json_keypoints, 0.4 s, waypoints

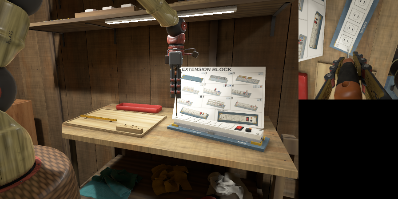R 697 -47 965, 1 0 -100, -88 -47 -1, 27. Base. Camera -48 -530 1130, 74 64 -21, 65 -76 -2
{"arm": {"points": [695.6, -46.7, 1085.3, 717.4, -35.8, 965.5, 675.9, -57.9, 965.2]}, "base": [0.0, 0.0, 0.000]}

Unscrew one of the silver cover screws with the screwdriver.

{"arm": {"points": [696.7, -46.5, 1084.9, 707.1, -51.2, 965.0, 689.1, -42.5, 964.8]}, "base": [0.0, -0.1, 0.000]}
